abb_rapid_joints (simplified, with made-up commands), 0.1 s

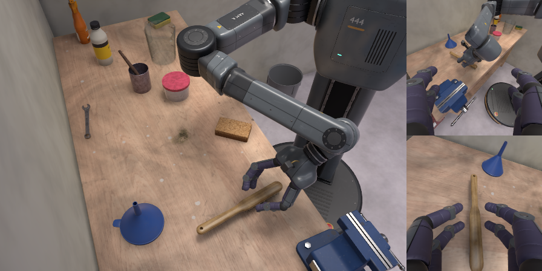R joints 83 35 -90 112 -136 112 8, 577 -133 964, 48 -52 -71, -54 -81 24, 45, tips 22 -32 176, 22 32 176, -22 32 176, -22 -32 176. L joints 28 49 -3 107 -70 98 -140, 508 168 1188, -1 -82 -58, -100 0 2, 151, tips 22 88 176, 22 -88 176, -22 -88 176, -22 88 176. Torso joints 643. Camera 1034 -62 1747, -57 -29 -77, -44 90 -2
T_ROB_R: MoveAbsJ [82.5,35.3,-90.2,111.7,-136.4,112.0,7.6], v10, fine, tool0;
T_ROB_R: g_MoveTo 44.7;
T_ROB_R: Set_thumb [22.1,-32.1,175.8];
T_ROB_R: Set_index [22.1,31.7,175.7];
T_ROB_R: Set_middle [-22.1,32.0,175.7];
T_ROB_R: Set_ring [-22.1,-31.7,175.6];
T_ROB_L: MoveAbsJ [28.4,48.9,-3.3,106.8,-69.9,97.8,-139.9], v10, fine, tool0;
T_ROB_L: g_MoveTo 151.3;
T_ROB_L: Set_thumb [22.1,87.6,175.9];
T_ROB_L: Set_index [22.1,-87.7,175.8];
T_ROB_L: Set_middle [-22.1,-87.7,175.8];
T_ROB_L: Set_ring [-22.1,87.7,175.8];
Set_torso [642.9];

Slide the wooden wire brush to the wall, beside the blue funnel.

T_ROB_R: MoveAbsJ [84.8,35.6,-95.0,111.2,-135.0,108.4,10.0], v200, fine, tool0;
T_ROB_R: g_MoveTo 45.1;
T_ROB_R: Set_thumb [22.1,-32.5,175.6];
T_ROB_R: Set_index [22.1,32.1,175.8];
T_ROB_R: Set_middle [-22.1,32.6,175.5];
T_ROB_R: Set_ring [-22.1,-32.1,175.7];
